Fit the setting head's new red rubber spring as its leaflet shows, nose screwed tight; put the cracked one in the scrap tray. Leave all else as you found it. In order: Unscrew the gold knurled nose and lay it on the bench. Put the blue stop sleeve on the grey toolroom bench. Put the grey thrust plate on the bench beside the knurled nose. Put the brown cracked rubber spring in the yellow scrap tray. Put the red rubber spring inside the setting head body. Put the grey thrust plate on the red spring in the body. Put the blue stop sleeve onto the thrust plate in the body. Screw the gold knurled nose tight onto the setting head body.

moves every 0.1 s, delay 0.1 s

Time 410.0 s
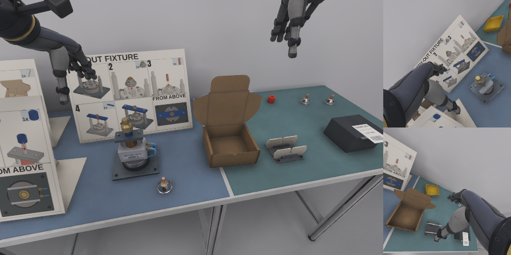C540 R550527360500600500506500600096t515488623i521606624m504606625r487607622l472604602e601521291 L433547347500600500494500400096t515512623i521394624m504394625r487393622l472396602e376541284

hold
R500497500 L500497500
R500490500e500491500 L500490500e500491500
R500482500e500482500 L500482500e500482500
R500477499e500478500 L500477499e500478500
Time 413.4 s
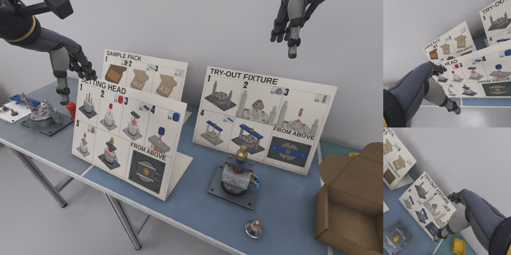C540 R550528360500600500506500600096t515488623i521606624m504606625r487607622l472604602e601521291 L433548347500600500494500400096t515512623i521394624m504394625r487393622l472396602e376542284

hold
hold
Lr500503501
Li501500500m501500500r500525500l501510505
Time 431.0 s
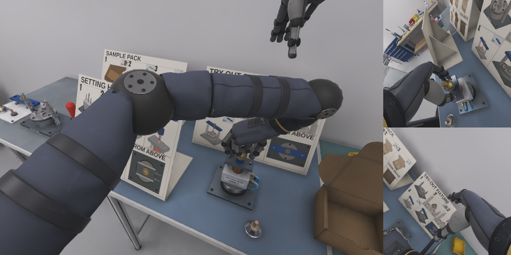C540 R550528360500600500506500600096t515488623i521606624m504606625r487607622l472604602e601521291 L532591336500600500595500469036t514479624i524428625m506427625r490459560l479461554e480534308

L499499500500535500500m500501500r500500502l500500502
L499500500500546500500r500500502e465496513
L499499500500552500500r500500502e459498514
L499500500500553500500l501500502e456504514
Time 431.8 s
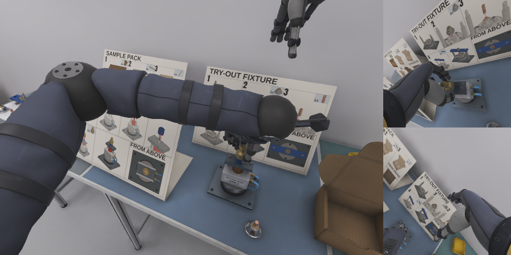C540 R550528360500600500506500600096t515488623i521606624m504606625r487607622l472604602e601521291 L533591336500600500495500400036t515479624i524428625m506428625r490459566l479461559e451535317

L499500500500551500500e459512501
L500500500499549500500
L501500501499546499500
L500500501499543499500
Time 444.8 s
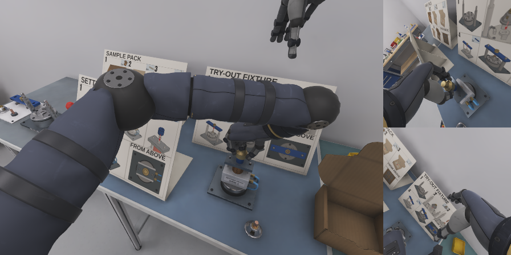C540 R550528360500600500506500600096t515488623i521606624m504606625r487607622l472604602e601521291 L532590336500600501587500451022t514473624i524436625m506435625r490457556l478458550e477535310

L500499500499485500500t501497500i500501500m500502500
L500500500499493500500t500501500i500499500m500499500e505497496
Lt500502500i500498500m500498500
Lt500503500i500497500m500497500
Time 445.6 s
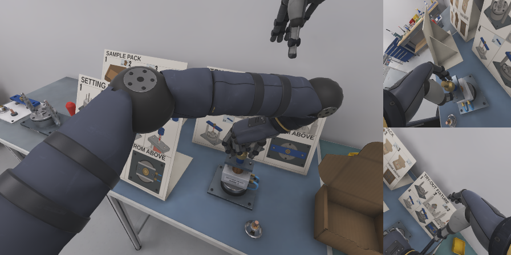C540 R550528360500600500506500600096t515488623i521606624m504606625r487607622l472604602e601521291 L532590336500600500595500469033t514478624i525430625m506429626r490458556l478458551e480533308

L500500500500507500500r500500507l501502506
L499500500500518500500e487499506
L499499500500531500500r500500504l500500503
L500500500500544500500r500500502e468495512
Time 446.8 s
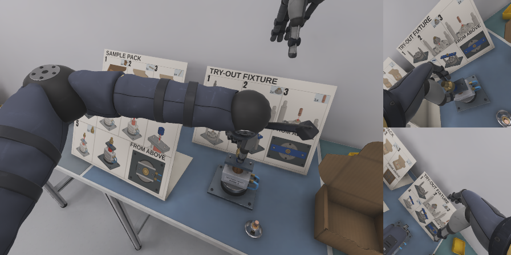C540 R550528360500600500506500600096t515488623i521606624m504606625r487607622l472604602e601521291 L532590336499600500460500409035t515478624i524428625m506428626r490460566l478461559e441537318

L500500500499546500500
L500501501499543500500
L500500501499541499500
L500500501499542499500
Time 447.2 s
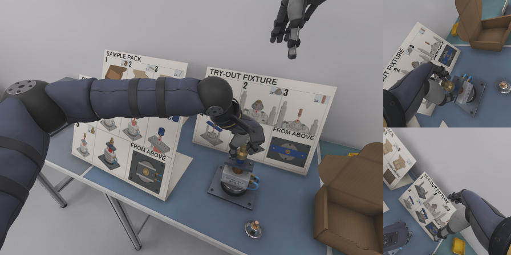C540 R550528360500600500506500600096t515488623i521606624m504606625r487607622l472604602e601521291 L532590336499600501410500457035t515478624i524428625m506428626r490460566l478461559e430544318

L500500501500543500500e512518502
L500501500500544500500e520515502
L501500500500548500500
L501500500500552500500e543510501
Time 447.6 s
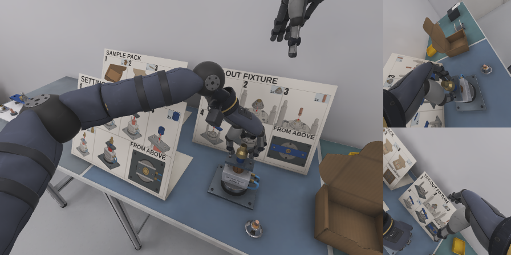C540 R550527360500600500506500600096t515488623i521606624m504606625r487607622l472604602e601521291 L532590336500600500402500519035t515478624i524428625m506428626r490460566l478461559e435551319

L501501500500554500500e552501498
Re500499500 L500501499500555500500e558483494
L500500499501554500500e561476489
L500498500501550501500
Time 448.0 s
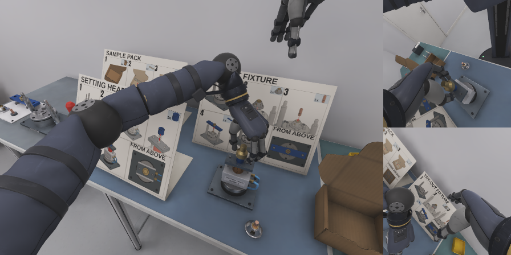C540 R550528360500600500506500600096t515488623i521606624m504606625r487607622l472604602e601521291 L532590336501600499445501584035t515478624i524428625m506428626r490460566l478461559e456552319

L500499500501541501500
L500500500501528501500e537489484
L499500501501514501500
L498499501
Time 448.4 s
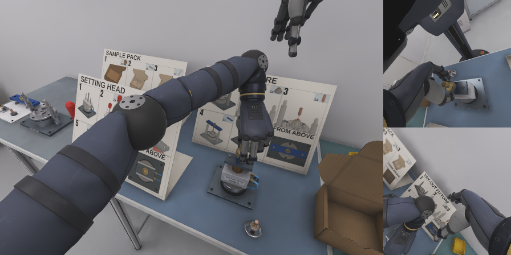C540 R550527360500600500506500600096t515488623i521606624m504606625r487607622l472604602e601521291 L532590336501600499503501600035t515478624i524428625m506428626r490460566l478461559e477546312

hold
hold
hold
Lt500498500i500502500m500502500
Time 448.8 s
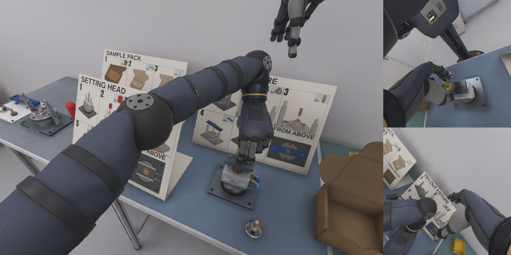C540 R550528360500600500506500600096t515488623i521606624m504606625r487607622l472604602e601521291 L532590336501600500507500600035t515478624i524428625m506428626r490460566l478461559e479545311

Lt500495500i500505500m500505500
Lm500505500
Lt500496500i500505500m500505500
Lt500496500i500505500m500505500
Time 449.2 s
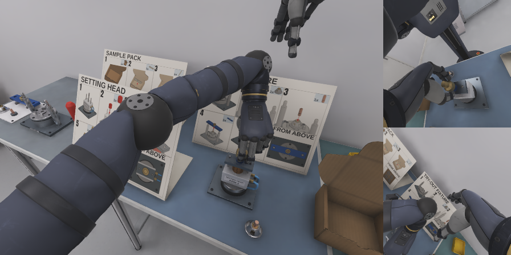C540 R550528360500600500506500600096t515488623i521606624m504606625r487607622l472604602e601521291 L532590336501600500507500600027t515475624i524432625m506432626r490460566l478461559e479545311

Lt500501500i500505500m500506500
Lt500498499i500501499m500502499
Lt501492498i499503499m500503498r500500499l501500499
Lt501485496i499504498m500504497r500500497l501500497
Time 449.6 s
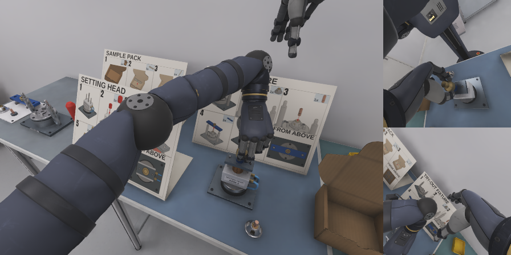C540 R550527360500600500506500600096t515488623i521606624m504606625r487607622l472604602e601521291 L532590336501600500507500600025t515475625i524435626m506435626r490460566l478461559e479545311

Lt501485496i499506498m500506497
Li499507498m500507497r500500497
L500499499500492500500t501487497r500500497l501499497
L500499499500481500500m500507498
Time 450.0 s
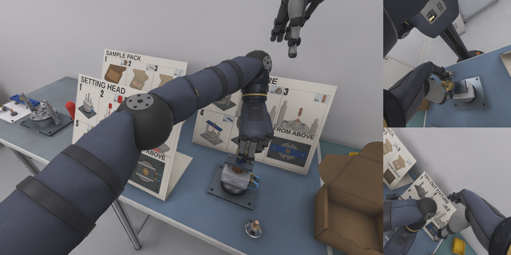C540 R550528360500600500506500600096t515488623i521606624m504606625r487607622l472604602e601521291 L532590336501600500507500600022t515472624i524435625m506435625r490460563l479461557e479545311

L500500500500467500500r500500497e459499516
L500500500500454500500r500500497l500500498
L499500500500447500500e433497514
L500500500500446499500r500499497l500500498
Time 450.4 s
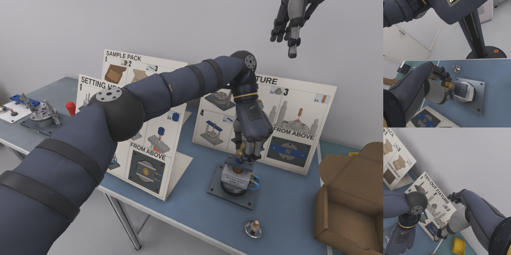C540 R550528360500600500506500600096t515488623i521606624m504606625r487607622l472604602e601521291 L532590336499600501451499587022t515472624i524435625m507435625r490460559l479460553e455545319

L500500500500446499500e443486502
L500500500500445499500
L500499500500449499500r500499499l500499499e466462491
L500500500500455499500e483450486
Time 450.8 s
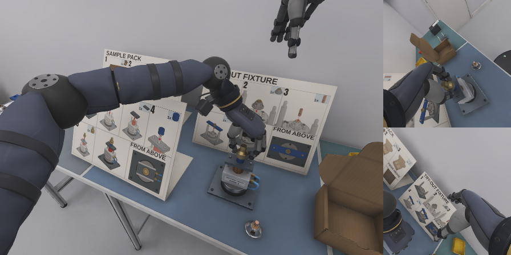C540 R550528360500600500506500600096t515488623i521606624m504606625r487607622l472604602e601521291 L532590336499600500406499534022t514472624i524435625m507435625r490459557l479460552e438539318

L500500500500458499500
L501500500500461499500t503486497r499499499l500499500e513440476
L501500500500464500500
L501500500500465500500
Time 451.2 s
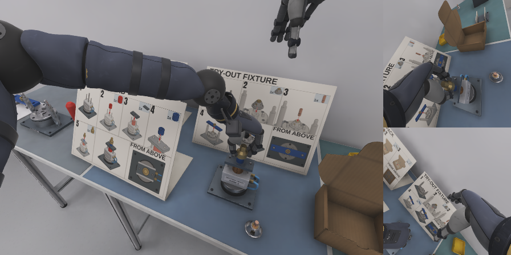C540 R550528360500600500506500600096t515488623i521606624m504606625r487607622l472604602e601521291 L532590336500600500404500471022t514473624i524436625m507435625r490458556l478459551e436516311

L500500500500465500500
L500500500500466500500e543466465
L500500500500466500500e528486481
L500500501500460500500e519501495
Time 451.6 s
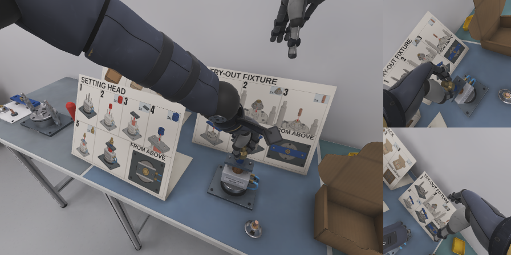C540 R550528360500600500506500600096t515488623i521606624m504606625r487607622l472604602e601521292 L532590336500600500436500423022t514472624i524435625m506435625r490458556l478458551e456494294

L500499501500452500500e517513507
L500499500500447499500e518523517
L501498500500446500500e521532522
L501498500500453500500e520534520
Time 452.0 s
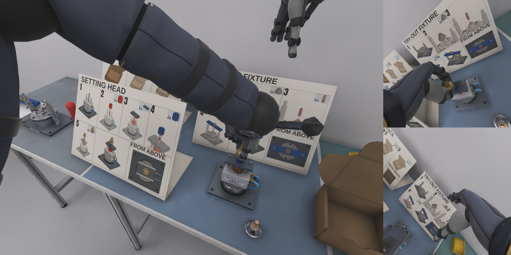C540 R550528360500600500506500600096t515488623i521606624m504606625r487607622l472604602e601521291 L532590336500600500492500400022t515472624i524435625m507435625r490458556l478458551e462499297

L500499500500465500500e516530515
L500499500499479500500
hold
hold
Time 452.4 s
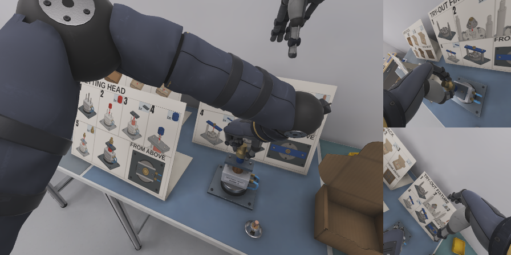C540 R550528360500600500506500600096t515488623i521606624m504606625r487607622l472604602e601521291 L532589336500600500546500411022t515472624i524435625m506435625r490458556l478458551e469510303

L500500500500500500500
hold
hold
L500498500e497503504
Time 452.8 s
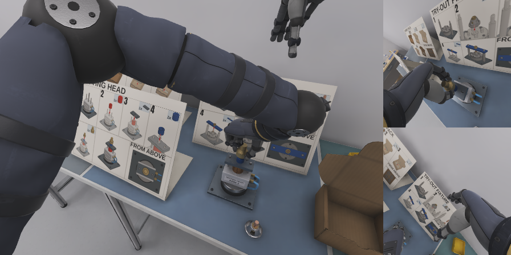C540 R550527360500600500506500600096t515488623i521606624m504606625r487607622l472604602e601521291 L532589336500600500546500411022t515472624i524435625m506435625r490458556l478458551e470511303

L500496500e495505505
L499494500e495504504
L500492500e495503503
L500493500e497502503
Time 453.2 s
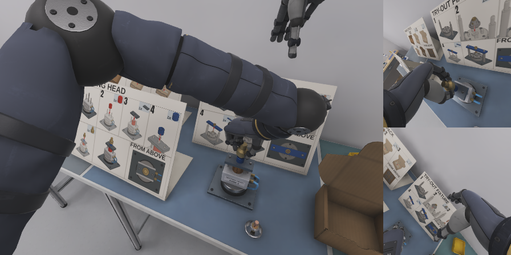C540 R550528360500600500506500600096t515488623i521606624m504606625r487607622l472604602e601521291 L532588336500600500546500411022t515472624i524435625m506435625r490458556l478458551e468512304

L500496499
hold
hold
L502500498500503500500
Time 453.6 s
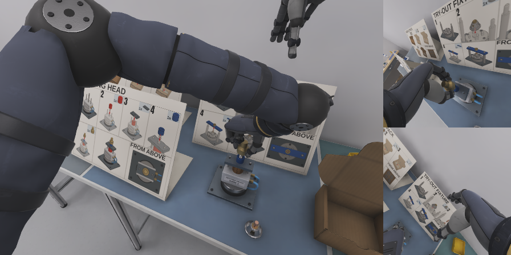C540 R550528360500600500506500600096t515488623i521606624m504606625r487607622l472604602e601521291 L532586336500600500546500411022t516472624i524435625m506435625r490458556l478458551e467513305

L505500496500507500500e497505504
L509499494500511500500e495510507
L511500492500515500500e494513509
L513500491500517500500e494514509
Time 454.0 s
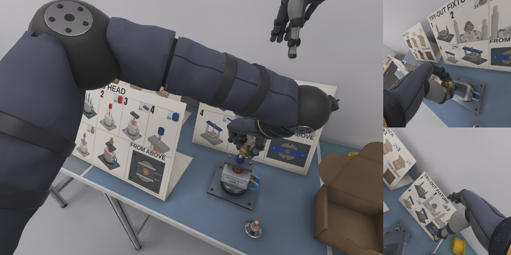C540 R550528360500600500506500600096t515488623i521606624m504606625r487607622l472604602e601521291 L535586335500600500537500407022t516472624i524435625m506435625r490458556l478458551e466515307

L513500491500517500500e495515509
L514499491500517500500e495515508
L514500490500518499500e495516508
L513501491500518499500e495518509
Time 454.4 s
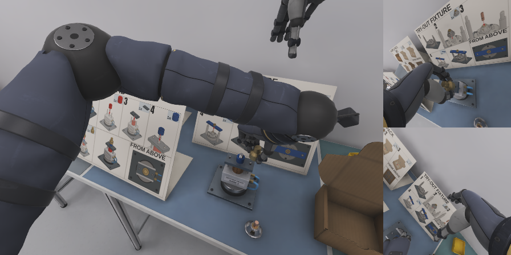C540 R550528360500600500506500600096t515488623i521606624m504606625r487607622l472604602e601521291 L541586330500600500508500400022t516472624i524435625m506435625r490458556l478458551e464523311

L512502492500517500500e495520509
L511505492500517500500e495521508
L510507493500518500500t500486496i499506499r500499500e494522508
L509509494500518499500e493524508
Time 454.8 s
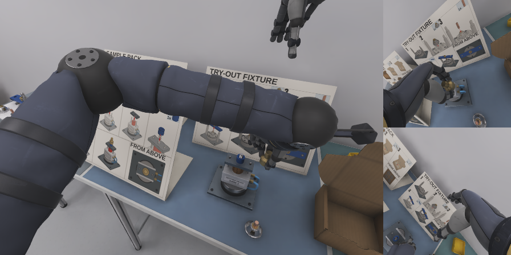C540 R550528360500600500506500600096t515488623i521606624m504606625r487607622l472604602e601521291 L546587327500600500485500401022t516472624i524435625m506435625r490458556l478458551e462530314

L508511494500517499500
L507512494500517500500
L507513495500518500500
L507514495500518499500e491520505
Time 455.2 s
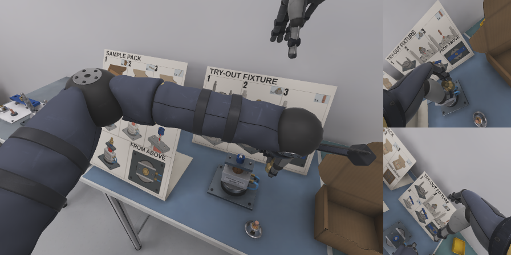C540 R550528360500600500506500600096t515488623i521606624m504606625r487607622l472604602e601521291 L550593324500600500456500410022t515472624i524435626m506435625r490457556l478458551e459539317

L506514496500517499500e492525505
L506514496500517500500e495520503
L506514495500517500500
L507514495500517500500
